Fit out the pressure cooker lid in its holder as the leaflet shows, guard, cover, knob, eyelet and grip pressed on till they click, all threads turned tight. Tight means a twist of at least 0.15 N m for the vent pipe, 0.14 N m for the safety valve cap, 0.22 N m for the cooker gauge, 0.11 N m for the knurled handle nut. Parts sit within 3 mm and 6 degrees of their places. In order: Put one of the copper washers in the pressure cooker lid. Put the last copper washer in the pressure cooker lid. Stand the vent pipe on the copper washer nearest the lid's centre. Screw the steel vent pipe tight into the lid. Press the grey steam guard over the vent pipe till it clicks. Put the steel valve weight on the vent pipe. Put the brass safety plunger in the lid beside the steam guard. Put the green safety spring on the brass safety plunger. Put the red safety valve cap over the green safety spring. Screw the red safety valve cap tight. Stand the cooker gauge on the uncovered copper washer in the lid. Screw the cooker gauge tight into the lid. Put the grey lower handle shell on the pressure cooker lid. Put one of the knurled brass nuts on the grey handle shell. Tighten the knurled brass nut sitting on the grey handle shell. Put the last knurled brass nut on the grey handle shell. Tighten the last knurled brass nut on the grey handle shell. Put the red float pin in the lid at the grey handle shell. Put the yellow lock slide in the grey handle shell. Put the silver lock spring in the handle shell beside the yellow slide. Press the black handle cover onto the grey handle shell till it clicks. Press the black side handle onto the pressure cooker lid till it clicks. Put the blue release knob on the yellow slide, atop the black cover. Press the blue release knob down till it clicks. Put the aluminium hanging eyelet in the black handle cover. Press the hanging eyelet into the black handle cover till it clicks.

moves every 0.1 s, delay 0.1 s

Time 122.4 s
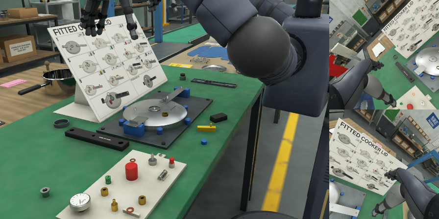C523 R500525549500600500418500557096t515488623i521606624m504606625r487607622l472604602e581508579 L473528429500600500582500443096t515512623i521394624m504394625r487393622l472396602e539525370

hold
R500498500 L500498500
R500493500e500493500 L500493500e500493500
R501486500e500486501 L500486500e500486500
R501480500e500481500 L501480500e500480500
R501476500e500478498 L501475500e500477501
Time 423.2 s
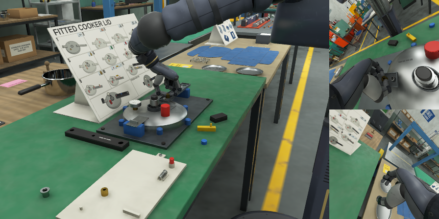C523 R595537627500600500418500557040t515519624i524575625m506574625r490540566l479539560e693497594 L504602517500600501400500510003t523467606i518441609m506455563r490458556l478458551e496530451

hold
Lt494483490i504519486
hold
L500501499499502500500
L500501499499510500500
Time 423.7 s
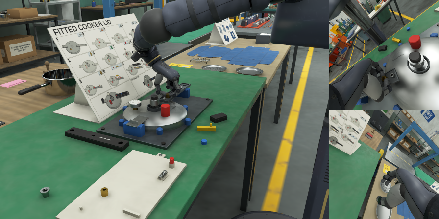C523 R595537627500600500418500557040t515519624i524575625m506574625r490540566l479539560e693497594 L504602517500600501406500535002t525466606i518441609m506455563r490458556l478458551e497529457

L500501499500519500500
L500501499500523500500
L500501500500522500500
L500501500500514500500
Lt493484490i504520485
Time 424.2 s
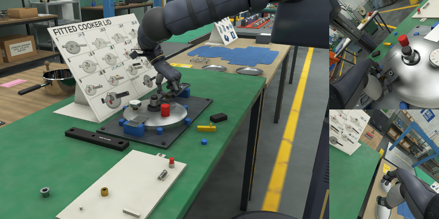C523 R595537627500600500418500557040t515519624i524575625m506574625r490540566l479539560e693497594 L504602517501600501422500562002t524465606i518441609m506455563r490458556l478458551e498528463

hold
hold
L500501500499510501500
L500501500500520501500e502495512
L501501501500523500500
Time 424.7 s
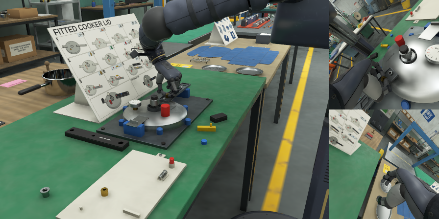C523 R595537627500600500418500557040t515519624i524575625m506574625r490540566l479539560e693497594 L504602516500600500428500569002t524465606i519441609m506455563r490458556l478458551e498528465

L501501501500522500500
L501501502500514500500t493484490
hold
hold
hold
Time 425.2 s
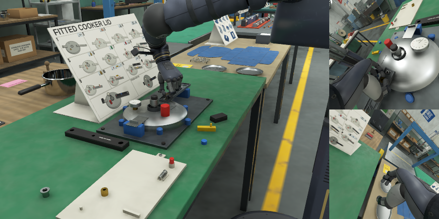C523 R595537627500600500418500557040t515519624i524575625m506574625r490540566l479539560e693497594 L504602516500600500451500587001t522465606i519443608m506455563r490458556l478458551e499526468

L501500501
hold
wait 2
L500500500t495485491i503518486
hold
hold
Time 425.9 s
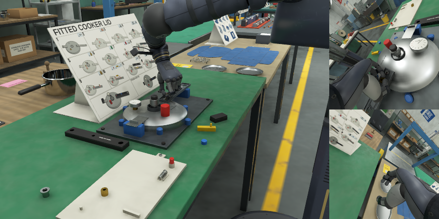C523 R595537627500600500418500557040t515519624i524575625m506574625r490540566l479539560e693497594 L503602516500600500451500587000t520465606i519443608m506455563r490458556l478458551e498526467

hold
L501500501
L500500500
hold
Lt500484491i502513493
Lt503484491i502511495
hold
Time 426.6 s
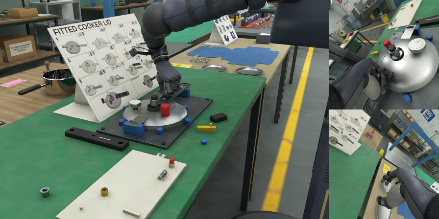C523 R595537627500600500418500557040t515519624i524575625m506574625r490540566l479539560e693497594 L502602515500600500451500587000t517461604i520450603m506455563r490458556l478458551e498526467

Lr500499500
Lt501492495i501503497m500500502r500501502l500501501
Lt500503500i499491501m500501505r500502507l501503504
Lt499511502i498483503m500501510r500502508l500501506
Lt499511502m500499508r500501507l501501504
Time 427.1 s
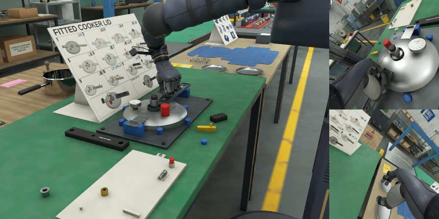C523 R595537627500600500418500557040t515519624i524575625m506574625r490540566l479539560e693497594 L502602516500600500451500587000t518461605i521449605m506456565r490459559l478460552e498526467

Lt499510502i498490502m500500506r500500504l500500502
Lt500504500i499497500m500500503l500500502
Lt500501500i499500500l500500502
Lt500499500i500501500
Ll501500501
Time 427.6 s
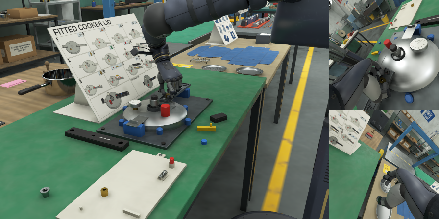C523 R595537627500600500418500557040t515519624i524575625m506574625r490540566l479539560e693497594 L503602516500600500451500587013t517473606i518434608m506456574r490460566l478460557e498526467

Lt500499500l501500501
Lt500498500i500501500
Ll500501501
L500497500t500499500
L503488502
L505476502500499500500t500503500i500498500
L501466493500495500500e489478488
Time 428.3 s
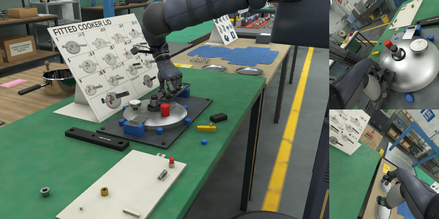C523 R595537627500600500418500557040t515519624i524575625m506574625r490540566l479539560e693497594 L503601516500600500451500587010t517471607i518435608m506456574r490460566l478461560e498525467

L494464481500488500500e484472475
L489478466500480500500e485482458
L485495454499473499500e489495444
L484504449500470499500e494500438
L484506449500470499500e499499437
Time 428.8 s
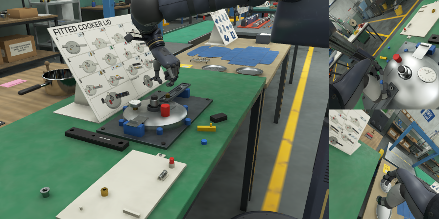C523 R595537627500600500418500557040t515519624i524575625m506574625r490540566l479539560e693497594 L500587503500600500428500569014t517473607i518433608m506456574r490460566l478461560e492516449

L485506450500470499500e503497441
L485506451500470500500e509500441
L484507451500470500500
L484507450500471500500
L484507450499471500500
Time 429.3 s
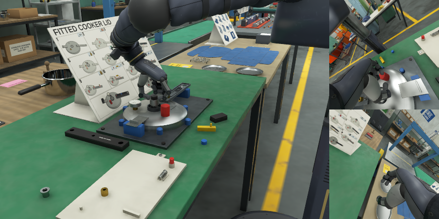C523 R595537627500600500418500557040t515519624i524575625m506574625r490540566l479539560e693497594 L492590475500600500402500518014t517473607i518433608m506456574r490460566l478461560e496515415

L484506451500470500500
L485507451500470500500
L485507451500471500500
L484506451500471500500
L484506450500470500500
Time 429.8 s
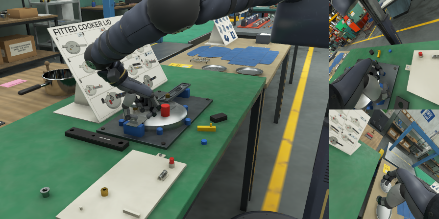C523 R595537627500600500418500557040t515519624i524575625m506574625r490540566l479539560e693497594 L484594447500600500408500461014t517473607i518433608m506456574r490460566l478461560e508511391

L484507450500470500500
L485507451500471500500
L485507451500471500500
L485507451500471501500
L485506451500471501500
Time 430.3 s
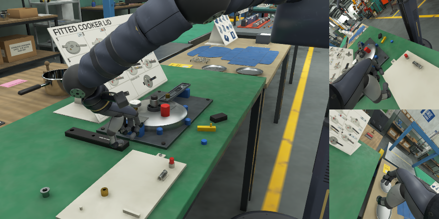C523 R595537627500600500418500557040t515519624i524575625m506574625r490540566l479539560e693497594 L476598419501600500444501417014t517473607i518433608m506456574r490460566l478461560e518505379

L485506453500472500500
L487507459499475500500
L489506467499480500500
L494505480500488500500
L497505491500494501500
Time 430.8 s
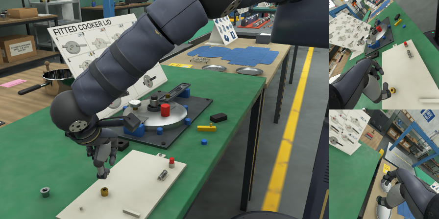C523 R595537627500600500418500557040t515519624i524575625m506574625r490540566l479539560e693497594 L469602395501600500490500400014t517473607i518433608m506456574r490460566l478461560e521503377

L498504495499496501500
L499504495500497500500
L499503496500498500500
hold
L500500500
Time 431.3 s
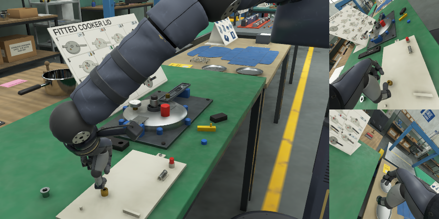C523 R595537627500600500418500557040t515519624i524575625m506574625r490540566l479539560e693497594 L467604391500600500499500400014t517473607i518433608m506456574r490460566l478461560e521504377

hold
hold
L499501500
L498504500
L499507499e499506502
L500507498e501509501
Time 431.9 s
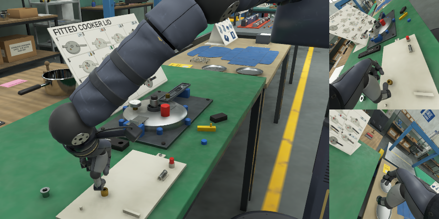C523 R595537627500600500418500557040t515519624i524575625m506574625r490540566l479539560e693497594 L467605391500600500499500400014t517473607i518433608m506456574r490460566l478461560e520505377

L500506498e502509500
L500509499
L500513499
L499513501
L499510500
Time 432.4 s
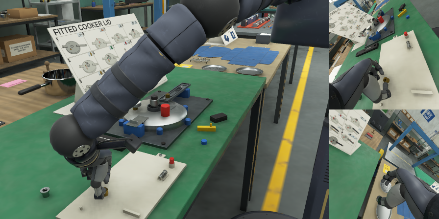C523 R595537627500600500418500557040t515519624i524575625m506574625r490540566l479539560e693497594 L467610390500600500499500400014t517473607i518433608m506456574r490460566l478461560e520511378

L500506500
hold
hold
Lt500495500i500505500
hold
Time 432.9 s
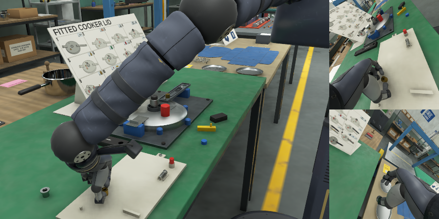C523 R595537627500600500418500557040t515519624i524575625m506574625r490540566l479539560e693497594 L467613390500600500499500400014t517473607i518433608m506456574r490460566l478461560e520513379

Li500505500
Lt500498500i501505500
Li501505500
Lt500498500i501506500
Lt500501499i500502499
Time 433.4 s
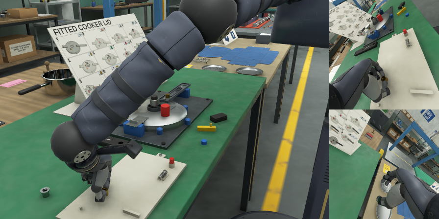C523 R595537627500600500418500557040t515519624i524575625m506574625r490540566l479539560e693497594 L467613390500600500499500400005t517468607i518440609m506456574r490460566l478461560e520513379

Lt501497497i501503497m500500498r500500498l501499499
Lt501494496i501505495m500500497r500500497l501500497
Lt501493497i501506497m500500497
L500500500t501493498i501508497m500500497r500500497l501500497
Lm500500497r500500497
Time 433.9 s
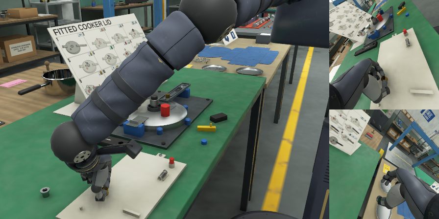C523 R595537627500600500418500557040t515519624i524575625m506574625r490540566l479539560e693497594 L467613390500600500499500400003t518467606i519441607m506456572r490460564l479461557e520513379

Lm500500497l501499498
Lm500500497r500500497l500500498
hold
L500498501t500493496m500500497r500499497l500500498
L502490506
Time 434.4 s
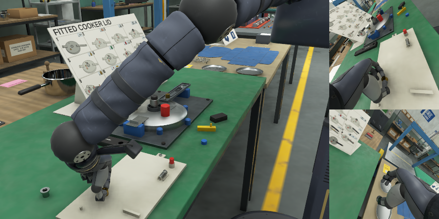C523 R595537627500600500418500557040t515519624i524575625m506574625r490540566l479539560e693497594 L467613390500600500499500400003t518467606i519442608m506456567r490460559l479461554e520513379

L505482515m500500497r500499498l500499498
L511481530
L516485543
L518488549m500499499r500499499l500499499
L518489550
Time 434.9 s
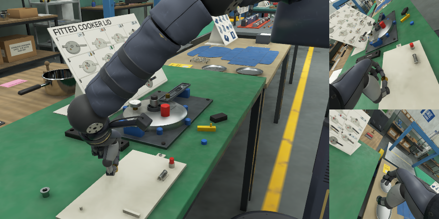C523 R595537627500600500418500557040t515519624i524575625m506574625r490540566l479539560e693497594 L472605406500600499499499400003t517467606i519441608m506456563r490459557l478460552e522502376

L517489550
L517489550r499499499l500499500
L518489551
L518490551
L518490550
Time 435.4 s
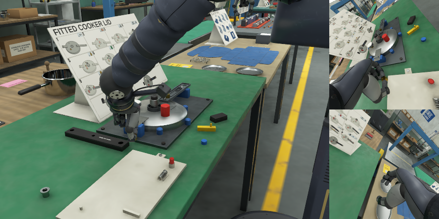C523 R595537627500600500418500557040t515519624i524575625m506574625r490540566l479539560e693497594 L481599434500600499499499400004t517467606i519441608m506455563r490457556l478458551e523497375

L518489550
L517489550
L517490551
L518490550
L518489550
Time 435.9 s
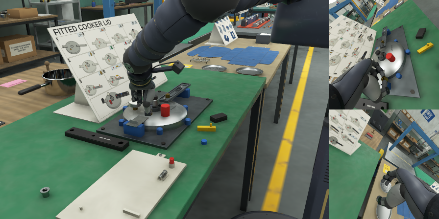C523 R595537627500600500418500557040t515519624i524575625m506574625r490540566l479539560e693497594 L491593462500600500498500400004t517467606i519441608m506455563r489457556l478458551e520504377

L517490550
L517490550
L518489550
L518489550
L518490550
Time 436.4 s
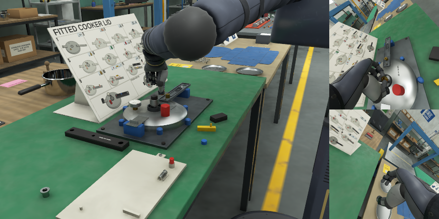C523 R595537627500600500418500557040t515519624i524575625m506574625r490540566l479539560e693497594 L500587491500600500499500400004t517467606i519441608m506455563r489457556l478458551e514523388

L518490550e486529542
L517489550e486525546
L517489550
L518490550
L518490549
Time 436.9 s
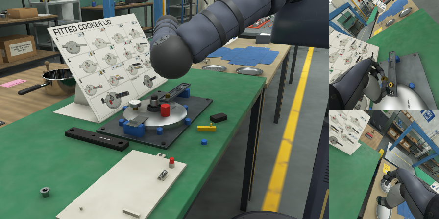C523 R595537627500600500418500557040t515519624i524575625m506574625r490540566l479539560e693497594 L509581519500600499499499400004t517467606i519441608m506455563r489457556l478458551e506539413

L518490550
L518495548
L515512540
L511529530
L505537515
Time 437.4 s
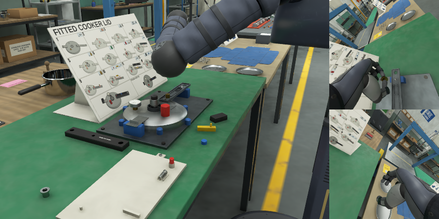C523 R595537627500600500418500557040t515519624i524575625m506574625r490540566l479539560e693497594 L517583544500600499499499400004t517467606i519441608m506455563r489457556l478458551e505547441

L501536503
L499530498t501494497i501508495
L500521498
L500510499
hold
